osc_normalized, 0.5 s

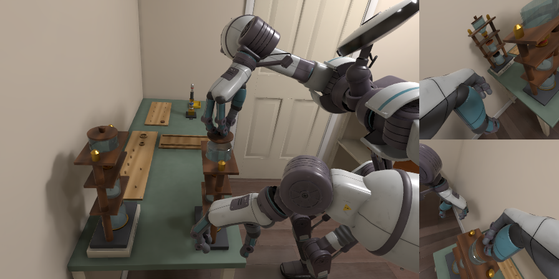R 643 239 377, 0 -1 -100, 81 59 -1, 2, tips 21 48 152, 33 65 154, 9 75 154. L 645 471 196, 1 1 -100, -97 25 0, 66, tips 21 -15 154, 34 -101 155, 9 -101 154. Base. Camera 745 845 679, -10 -87 -49, -99 7 8

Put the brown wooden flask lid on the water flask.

[0.000, 0.006, -0.019, 0.000, 0.000, 0.000, 1.00, -0.003, -0.018, 0.005, 0.004, 0.011, 0.005, 0.001, 0.011, 0.004, 0.000, 0.000, 0.000, 0.000, 0.000, 0.000, -0.11, 0.000, 0.000, 0.000, 0.000, 0.000, 0.000, 0.000, 0.000, 0.000, 0.000, 0.000, 0.000]
